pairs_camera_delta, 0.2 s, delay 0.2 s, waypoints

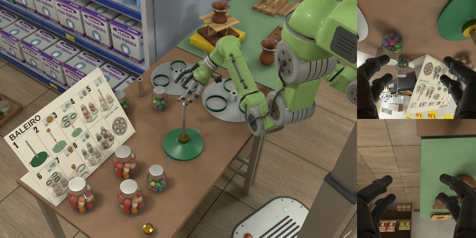R 486 -213 1665, 26 35 90, -81 -43 40, 78, tips 18 -47 146, 18 47 147, -18 47 147, -18 -47 147. L 15 -107 1521, -64 58 50, 12 72 -69, 89, tips 18 52 147, 18 -52 146, -18 -52 147, -18 52 146. Base. Camera 1197, 0 -68 -73

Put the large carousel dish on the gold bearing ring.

R: position x=+0 y=+0 z=-1 rotation rx=+0.1 ry=+0.0 rz=+0.0 grip=+1 thumb thumb_x=+0 thumb_y=+0 thumb_z=+0 index index_x=+0 index_y=+0 index_z=+0 middle middle_x=+0 middle_y=+0 middle_z=+0 ring ring_x=+0 ring_y=+0 ring_z=+0 | L: position x=-85 y=-64 z=+39 rotation rx=-0.9 ry=+28.5 rz=+13.6 grip=+1 thumb thumb_x=+0 thumb_y=+0 thumb_z=+0 index index_x=+0 index_y=+0 index_z=+0 middle middle_x=+0 middle_y=+0 middle_z=+0 ring ring_x=+0 ring_y=+0 ring_z=+0 | base forward=+0 left=+0 turn_left=+0.0
